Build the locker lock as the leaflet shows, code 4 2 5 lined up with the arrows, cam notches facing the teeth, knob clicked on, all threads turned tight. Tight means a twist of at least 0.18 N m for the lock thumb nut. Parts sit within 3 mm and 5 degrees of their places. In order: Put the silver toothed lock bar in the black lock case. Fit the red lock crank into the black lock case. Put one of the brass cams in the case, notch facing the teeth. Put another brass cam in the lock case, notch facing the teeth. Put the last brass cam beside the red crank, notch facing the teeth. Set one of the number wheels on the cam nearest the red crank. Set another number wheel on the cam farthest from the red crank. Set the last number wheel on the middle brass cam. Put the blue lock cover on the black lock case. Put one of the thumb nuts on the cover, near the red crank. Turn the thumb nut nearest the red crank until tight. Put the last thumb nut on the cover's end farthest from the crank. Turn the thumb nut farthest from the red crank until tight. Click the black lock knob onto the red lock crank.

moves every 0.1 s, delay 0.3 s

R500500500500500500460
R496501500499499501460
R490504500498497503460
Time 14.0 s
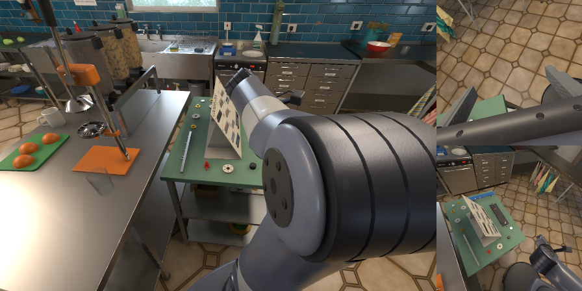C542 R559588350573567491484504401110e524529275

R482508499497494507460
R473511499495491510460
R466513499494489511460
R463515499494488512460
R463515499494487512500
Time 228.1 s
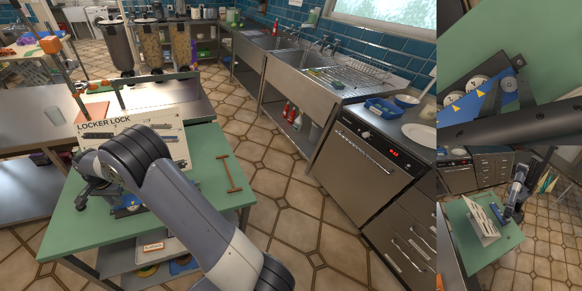C542 R404664349500600500401500511025e465561313

R502499500500553500500
R502499500500552500500
R502499500500551500500
R502499500500552500500
R502499500499551500500
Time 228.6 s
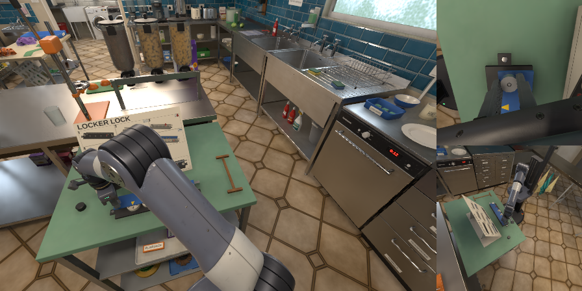C542 R404664349500600500454500589025e465561312

R502499500499539500500
R502499500500520500500
hold
hold
hold
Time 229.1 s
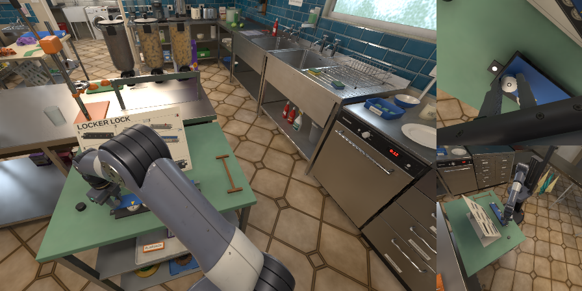C542 R404664350500600500536500593025e465561313

R502499500500499500510
R502499500500499500509
hold
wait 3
R501499499
hold
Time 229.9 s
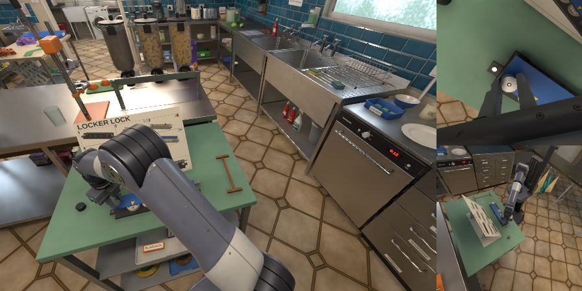C542 R404664350500600500537500593029e465561313

R501499499500488500500
R501499500500468500500
R501499500500453500500
R501499500500449500500
R501499499500448501500
R501499499500448501500
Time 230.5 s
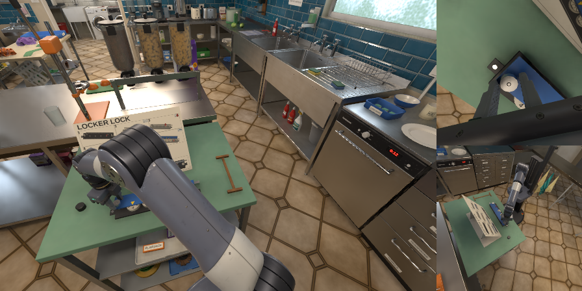C542 R404664350500600500515500599034e465561313

R502499500501449500500
R501499500501449500500
R501499499500449500500
R501499500500448500500
R501499500500448500500
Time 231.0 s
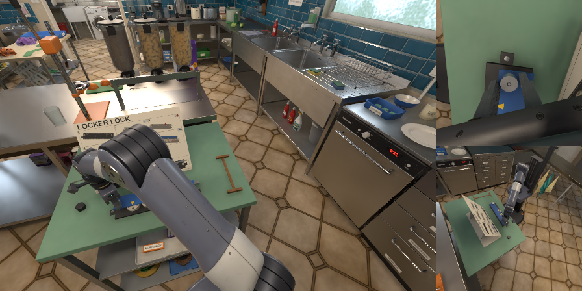C542 R404664350500600500426500568034e465561312

R501499500500449501500
R501499499500449501500
R502499499501447500500
R501499500501448500500
R501499500500449500500
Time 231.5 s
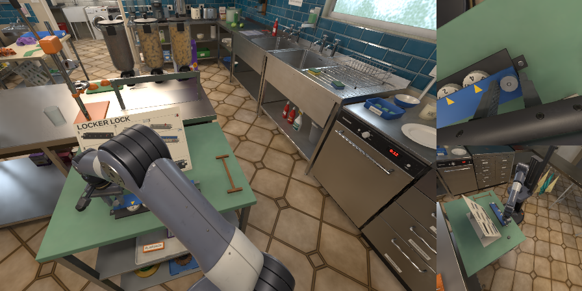C542 R404664350500600500403500477034e465561313

R501499500500449500500
R501499499500449500500
R501499499501448500500
R501499500501448500500
R502498500500448500500
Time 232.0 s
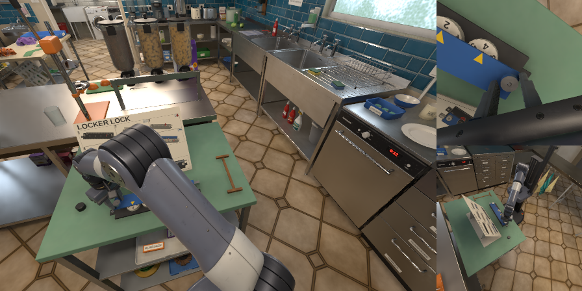C542 R404664350500600500465500406034e466561312

R502499500500448500500
R501499500500449501500
R501499499500449501500
R501499499501449500500
R501499500501448500500
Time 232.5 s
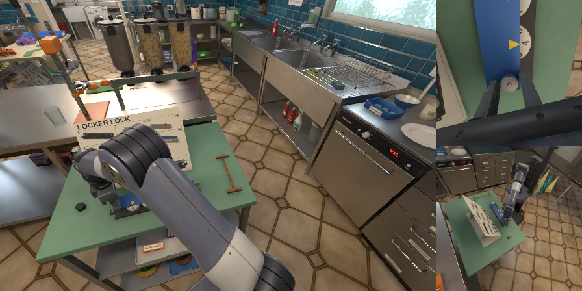C542 R404664350500600500559500419034e466561313

R501499500500448500500
R502499500500449500500
R501499499500460501500
R501499499500481501500
hold
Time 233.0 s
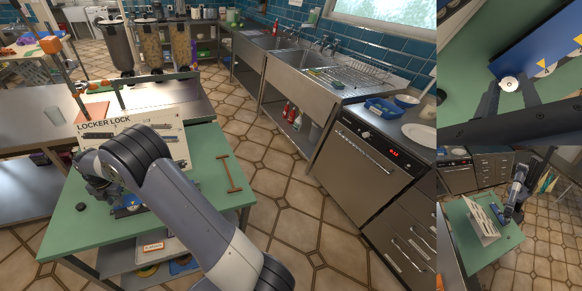C542 R404664350500600499600500504034e465561313

hold
R501499500501501500487
hold
R501499500500500500500
hold
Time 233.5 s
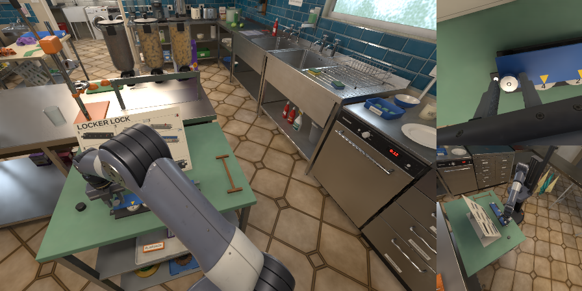C542 R404664349500600499592501540034e466561313

R501499500500504500500
R501499500500522500495
R501499500500541500500
R501499500499550500500
R501499500499551500500
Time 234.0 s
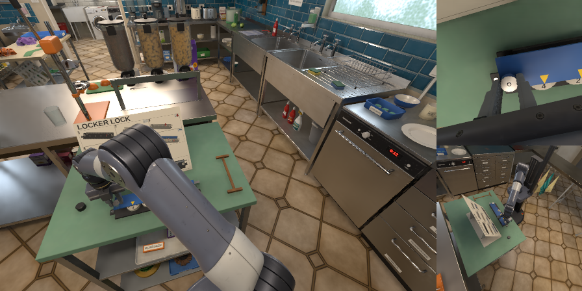C542 R404664350500600500593500537025e465561313

R501499500500553500500
R501499500500553500500
R501499500500552500500
R501499500500551500500
R501499500499551500500
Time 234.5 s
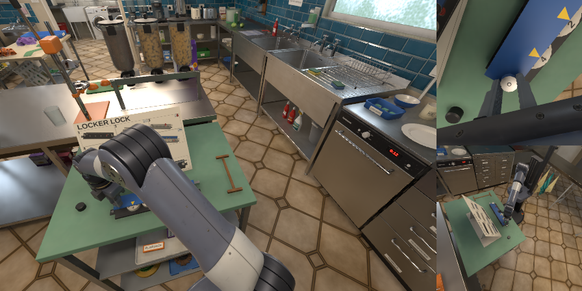C542 R404664350500600500587500451025e465561313

R501499500499552500500
R501499500500552500500
R501499500500552500500
R501499500499552500500
R501499500499551500500
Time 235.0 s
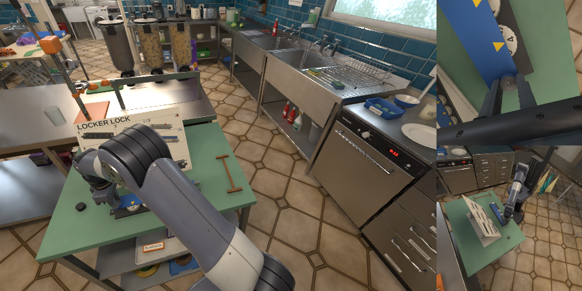C542 R404664350499600500508500400025e466561312

R501499500500552500500
R501499500500552500500
R501499500500553500500
R501499500500551500500
R501499500500553500500
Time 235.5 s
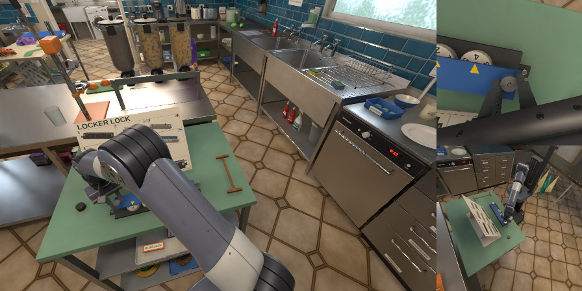C542 R404664350500600500422500437025e465561312

R501499500500553500500
R501499500500552500500
R502499500500552501500
R502499500499552501500
R502499500499552500500
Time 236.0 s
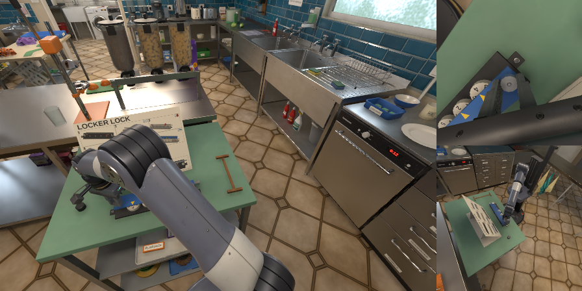C542 R404664350500600500405500531025e465561312

R502499500500553500500
R502499500500552500500
R502499500500552500500
R502499500499549500500
R502499500499529500500
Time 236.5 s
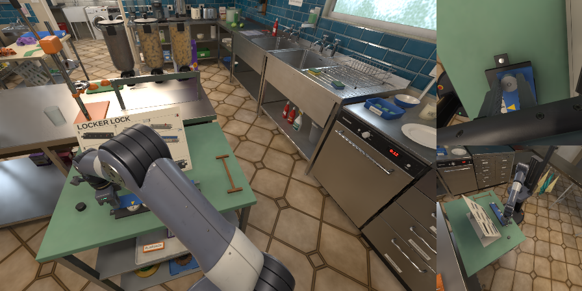C542 R404664350500600500473500596025e466561313

hold
hold
R502499500500500499500
hold
hold
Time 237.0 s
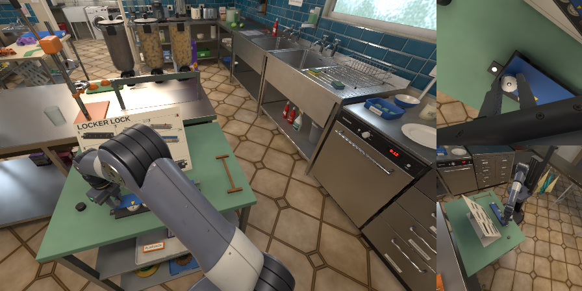C542 R404664350499600500538500593025e466561313

R502499500500500500510
R502499500500500500509
hold
hold
R500499499500496500500
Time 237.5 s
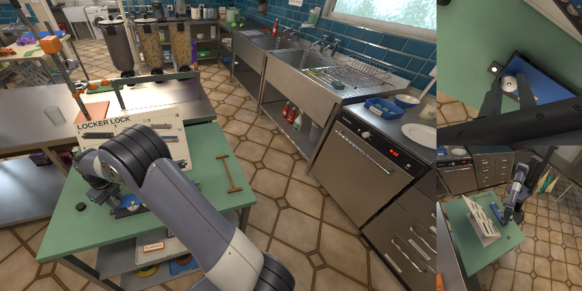C542 R404664350500600500538500592029e466561313

R501499499500478500500
R501499499500458500500
R501499500500450500500
R501499500500448501500
R502500500500448501500
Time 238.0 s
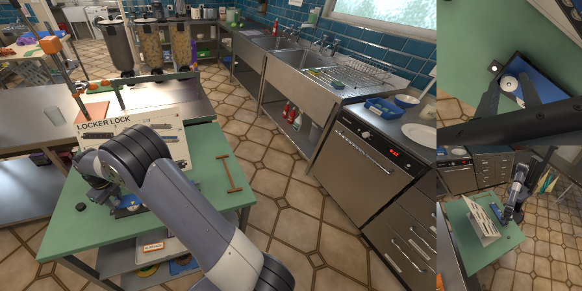C542 R404664350500600500525500597034e465561313

R502499500501449500500
R501499500501448500500
R500499499500448500500
R501499499500449500500
R501499499500448500500
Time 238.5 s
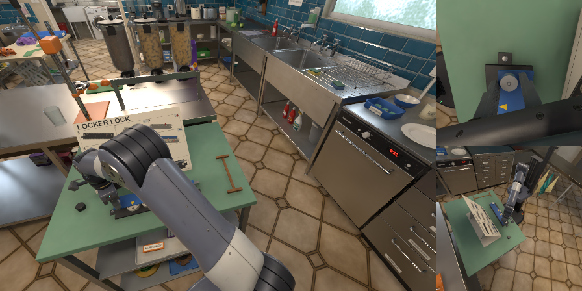C542 R404664350500600500434500575034e465561313

R501499500500449501500
R501499500500447501500
R502499500501449500500
R501499500501449500500
R501499499500448500500
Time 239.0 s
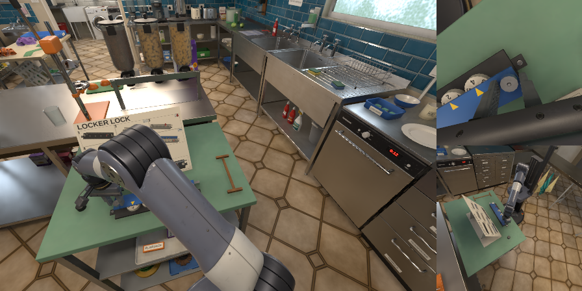C542 R404664350500600500401500487034e465561313

R501499499500448500500
R501499500500448500500
R501499500500449500500
R502499500501449500500
R502499499501449501500
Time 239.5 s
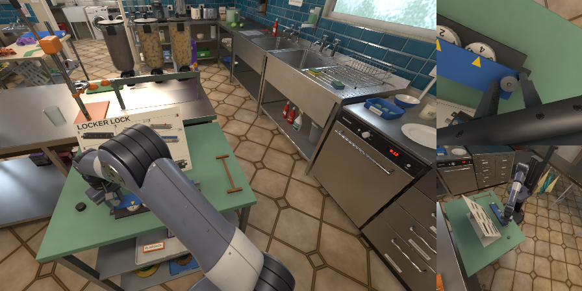C542 R404664349500600500456500410034e465561312

R501499499500449500500
R501499500500448500500
R501499500500448500500
R501499500501448501500
R501499500501449501500
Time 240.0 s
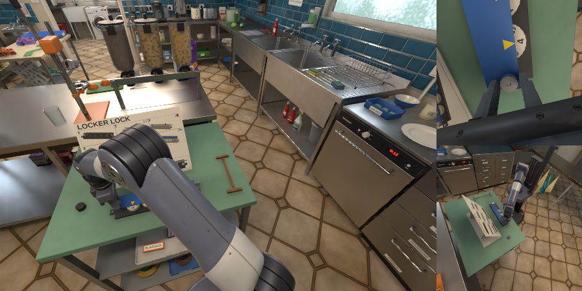C542 R404664349500600500550500413034e465561313

R502499499500449500500
R501499499500448500500
R501499500501452500500
R501499500501470500500
R501499500500490500500
